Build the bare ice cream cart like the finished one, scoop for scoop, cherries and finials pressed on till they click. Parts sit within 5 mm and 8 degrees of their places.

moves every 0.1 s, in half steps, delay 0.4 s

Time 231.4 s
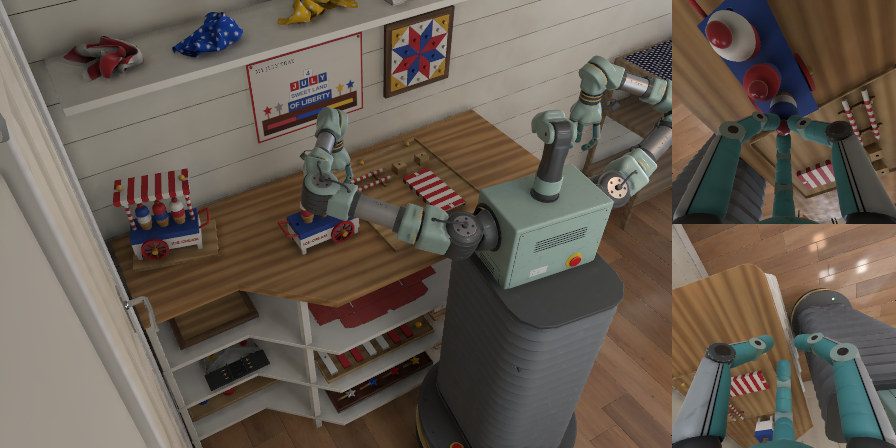C543 R667781627500600500469500405028t500478647i519511647m481511646e731746610 L482805613500600501453499588012t500513645i513493646m488493645e474752543

hold
hold
hold
hold
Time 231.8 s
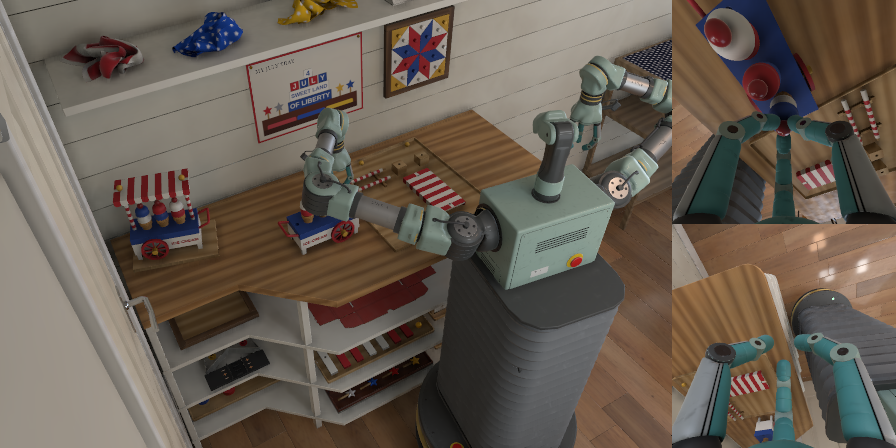C543 R667781627500600500469500405028t500478647i519511647m481511646e730746611 L482805613500600501453499588012t500513645i513494645m488493645e474753543

hold
L497518497
L497506497t500480489i474515482m525515483
L497496497t500483491i478512486m521513486
L497488497t500485493i480511489m518511489
L498484495t500487494i482510490m517510490
L500484496t500488494i483509490m515509491
Li484509491m514509492
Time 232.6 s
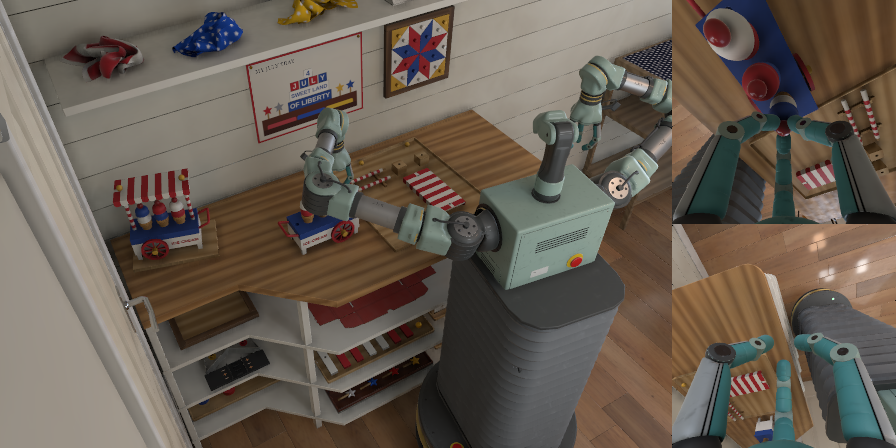C543 R667781627500600500469500405028t500478647i519511647m481511646e730746611 L482805613500600501453499588012t500513645i512493645m488493645e474752543

L502490496t500489494i485508491
Lt500489495i485508492m513508493
Lt500490495i486508492
L501496498i486507492
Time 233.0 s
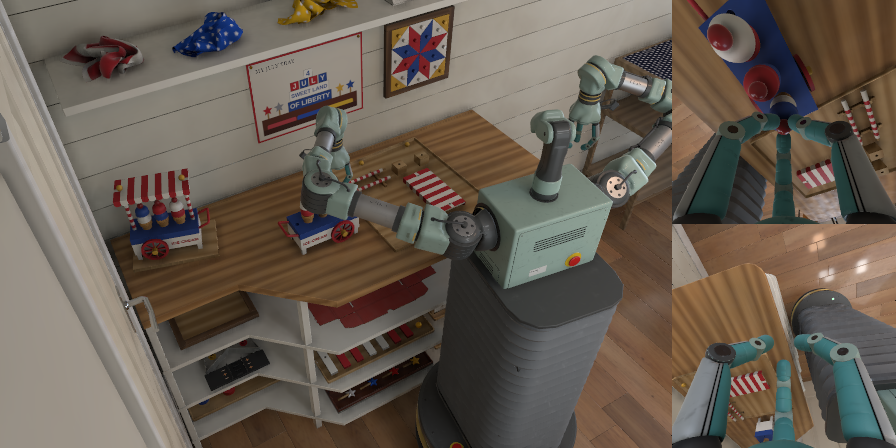C543 R666781627500600500469500405028t500478647i519511647m481511646e730746610 L481804613500600500453500588013t500514646i513493646m488492645e474751543

hold
hold
Li487507493m513507493
hold
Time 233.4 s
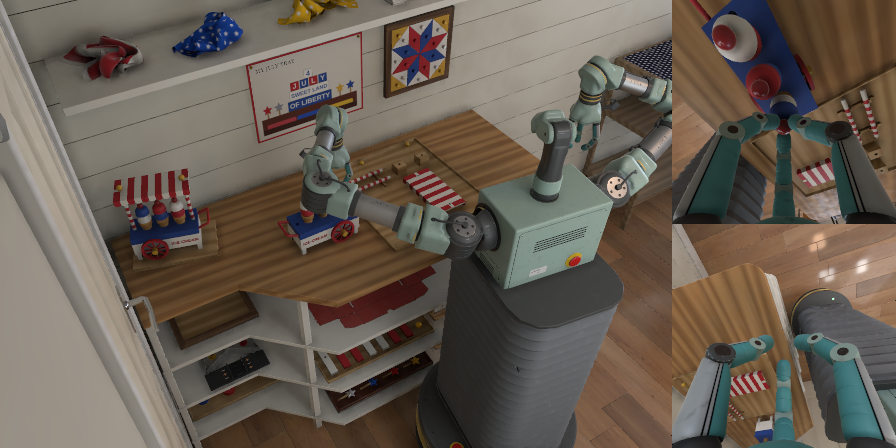C543 R667781627500600500469500405028t500478647i519511647m481511646e731746610 L481803613500600500453500588013t500514646i513493646m487492646e474751543

hold
hold
hold
L501506498
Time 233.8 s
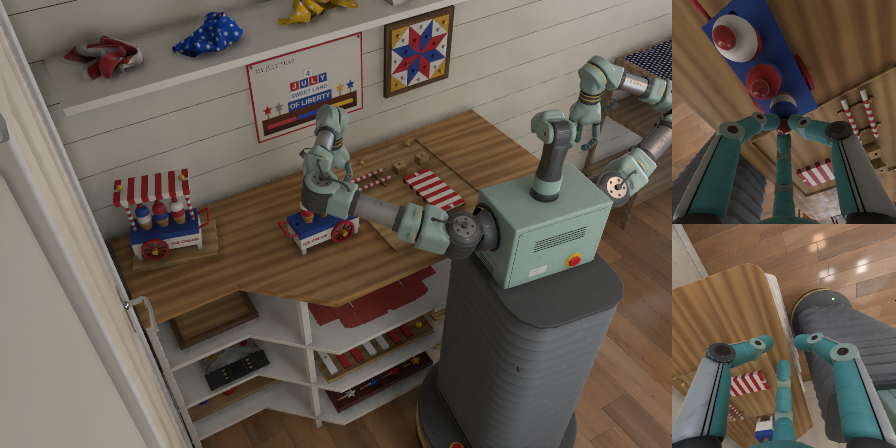C543 R667781627500600500469500405028t500478647i519511647m481511646e731746610 L481803613500600500453500588013t500514646i513493646m487492646e474751543

L501512498t500493497i490506495m509506495
Lt500498499i497502499m503502499
Lt500501500i501500500m499500500
Lt500502500i502499500m498499500
Lt500503500i502498500m497498500
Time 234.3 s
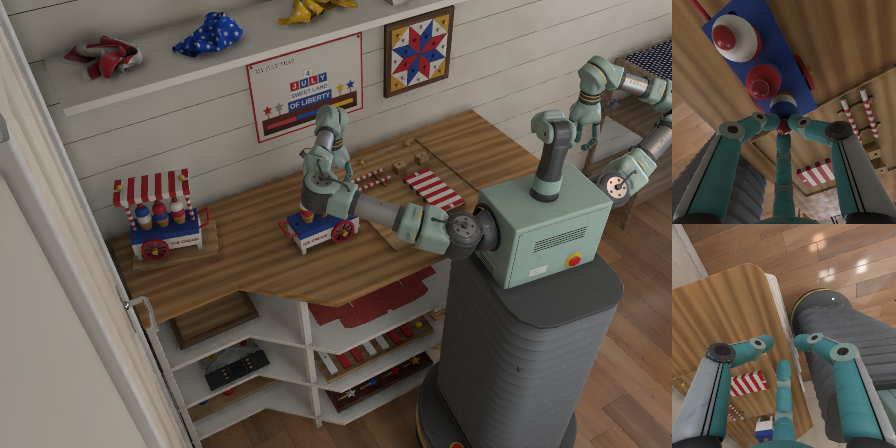C543 R667781627500600500469500405028t500478647i519511647m481511646e731746610 L481803613500600500453500588013t500514646i513493646m487492646e474751543

Lt500504500i503498500m497498500
L501500498t500505500i504497500m496498500
hold
hold
Lt500501500
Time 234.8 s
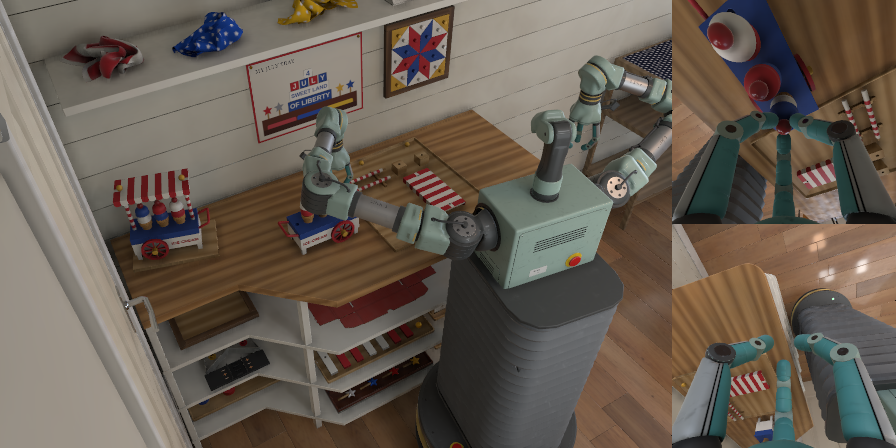C543 R667781627500600500469500405028t500478647i519511647m481511646e731746610 L481804613500600500453500588018t500517646i515492647m485491646e474752543

hold
Lm499500500
hold
hold
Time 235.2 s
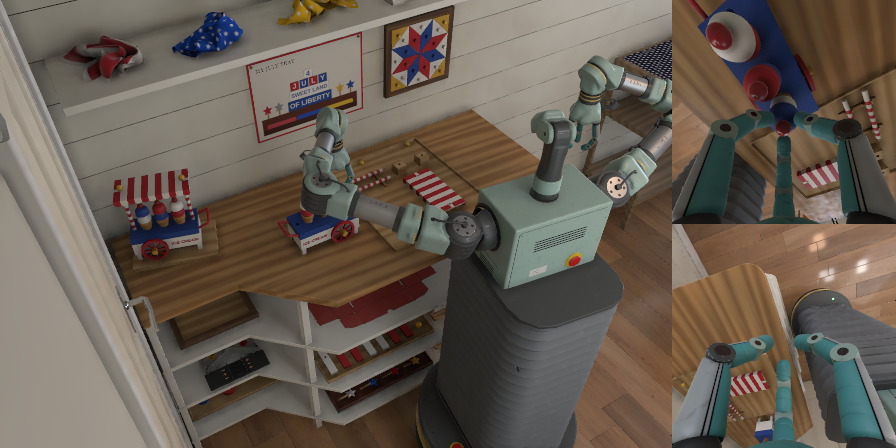C543 R667781627500600500469500405028t500478647i519511647m481511646e731746610 L481805613500600500453500588028t500522646i519489647m481489646e474752543

L502476496
L501456498
L506444507500504500500
L513452519500510500500
L531476547500524500500
L545502574500534500500i499500500
L559524596500544500500t500496499i495503498m504502498
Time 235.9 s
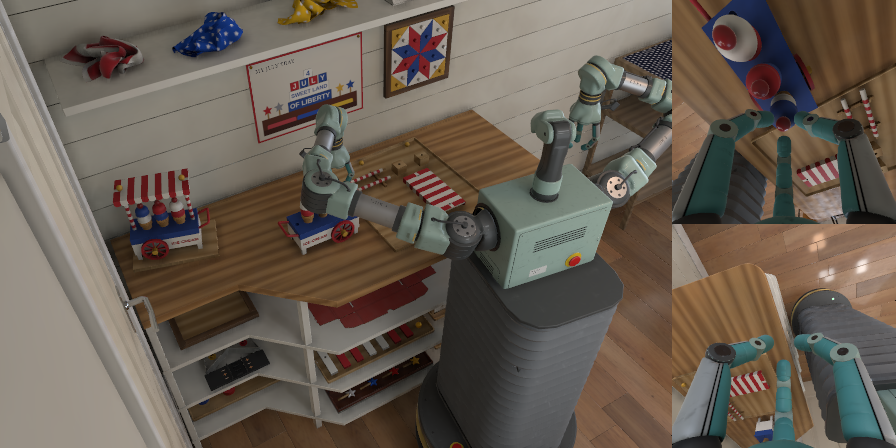C543 R666781627500600500469500405028t500478647i519511647m481511646e731746610 L481801613500600500453500588028t500522646i519489647m481489646e474751543

L566540605500550500500t500501500i499500500m500499500
L567550608500552500500t500497499i495503498m505502499
L566556605503554499500t500501501i502499501m499499501
L567562604503552499500m499500501
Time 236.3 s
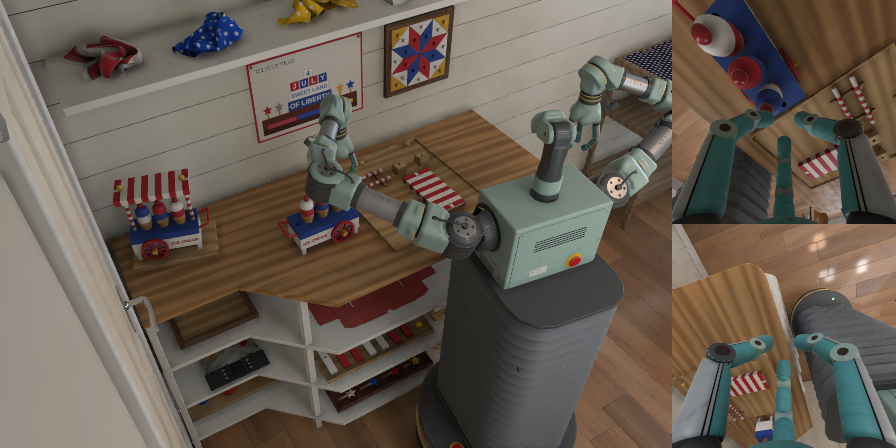C543 R667781627500600500469500405028t500478647i519511647m481511646e731746610 L486798621500600500464500593028t500522646i519489647m481489646e477747549

L563566602503552499500
L562572599502552501500
L560578598502554501500
L557584592502554501500
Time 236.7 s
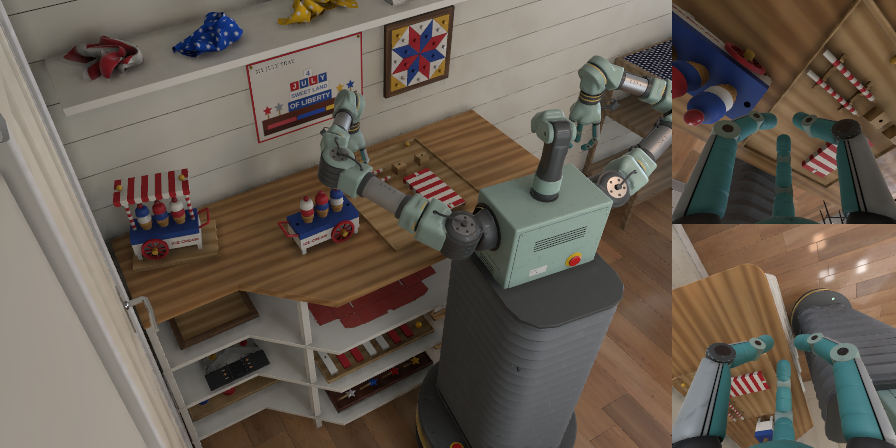C543 R667781627500600500469500405028t500478647i519511647m481511646e730746610 L496806637501600499491501600023t500521646i516491646m483490646e485749565

L554588584502552501500
L544588567502546501500
L534584551503540499500
L519570531503532499500
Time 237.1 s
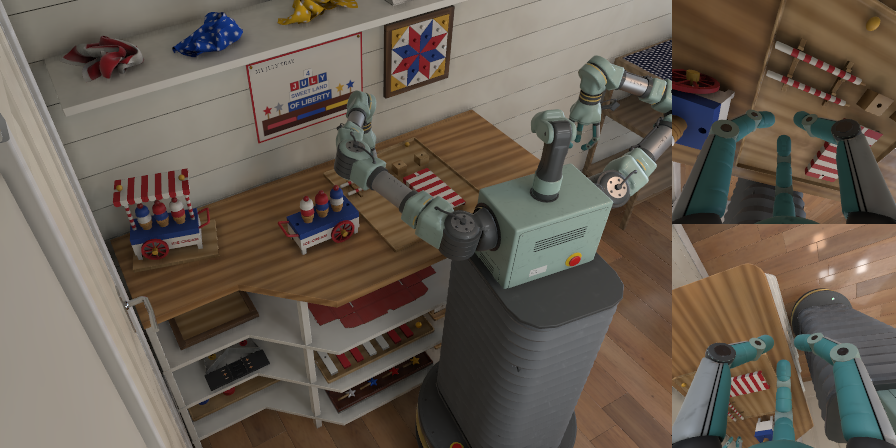C543 R667781627500600500469500405028t500478647i519511647m481511646e731746610 L505817653501600500519500598026t500521647i518490647m482490646e495755581

L510552516503522499500
L505532504502514501500
hold
hold
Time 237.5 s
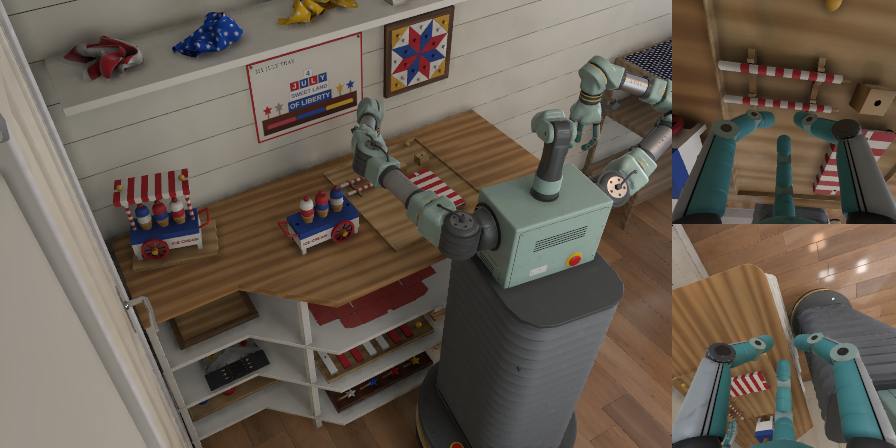C543 R667782627500600500469500405028t500478647i519511647m481511646e731746610 L512831664501600500542500591026t500521647i518490647m482490646e508764593

hold
hold
hold
hold
